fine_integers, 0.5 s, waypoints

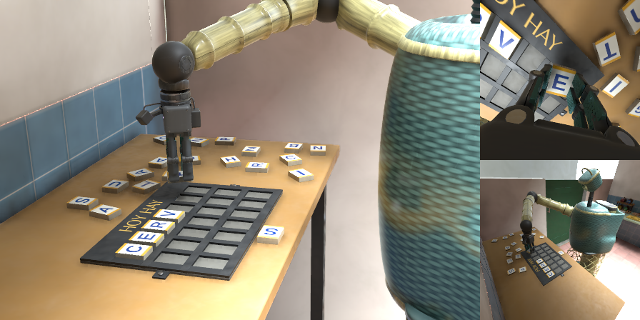R 625 140 66, 0 -1 -100, 76 -65 1, 39. Base. Camera -321 1038 508, 62 -72 -31, -76 -65 -3
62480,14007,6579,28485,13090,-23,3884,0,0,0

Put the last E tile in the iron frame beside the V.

58011,19016,4681,30640,6807,7,3302,1,0,-3
